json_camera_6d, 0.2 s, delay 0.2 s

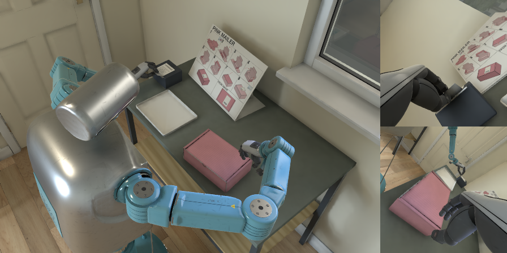R 228 131 1287, 7 58 81, -62 -61 49, 35, tips 15 22 124, 21 71 125, 4 72 125. L -177 -281 1724, 64 0 77, -44 82 37, 0, tips 15 -42 122, 21 -51 124, 4 -52 125. Base. Camera 1173, 0 -67 -74
{"right": {"position": [0.228, 0.131, 1.287], "rotation": [-0.783, 0.536, -0.315, -0.618, -0.613, 0.492], "gripper": 0.035, "thumb": [0.015, 0.022, 0.124], "index": [0.021, 0.071, 0.125], "middle": [0.004, 0.072, 0.125]}, "left": {"position": [-0.177, -0.281, 1.724], "rotation": [0.631, 0.573, -0.523, -0.441, 0.820, 0.365], "gripper": 0.000, "thumb": [0.015, -0.042, 0.122], "index": [0.021, -0.051, 0.124], "middle": [0.004, -0.052, 0.125]}, "base": [0.000, 0.000, 0.000]}

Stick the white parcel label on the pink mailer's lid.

{"right": {"position": [0.227, 0.131, 1.286], "rotation": [-0.783, 0.537, -0.314, -0.618, -0.613, 0.492], "gripper": 0.035, "thumb": [0.015, 0.022, 0.124], "index": [0.021, 0.072, 0.125], "middle": [0.004, 0.072, 0.125]}, "left": {"position": [-0.201, -0.296, 1.678], "rotation": [0.631, 0.572, -0.523, -0.441, 0.820, 0.365], "gripper": 0.000, "thumb": [0.019, -0.061, 0.113], "index": [0.019, -0.036, 0.117], "middle": [0.005, -0.043, 0.120]}, "base": [0.000, 0.000, 0.000]}
